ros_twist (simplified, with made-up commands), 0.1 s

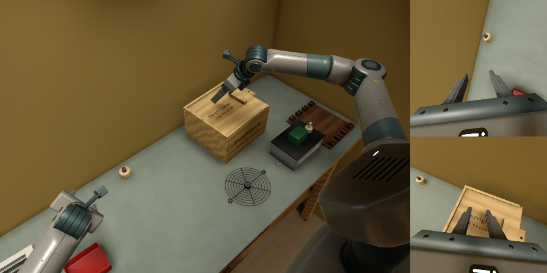R 751 -350 231, 53 16 -83, 29 -96 0, 42. L 704 267 184, 68 -18 -71, -71 -37 -60, 63. Base. Camera 84 285 989, 52 -44 -73, -66 -75 -2

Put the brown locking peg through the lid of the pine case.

right_twist: {linear: {x: 0.040, y: 0.238, z: -0.036}, angular: {x: 0.07, y: -0.11, z: 0.47}}
right_gripper: {position: 0.042}
left_twist: {linear: {x: 0.000, y: 0.000, z: 0.000}, angular: {x: 0.00, y: 0.00, z: 0.00}}
left_gripper: {position: 0.063}
cmd_vel: {linear: {x: 0.000, y: 0.000}, angular: {z: 0.00}}
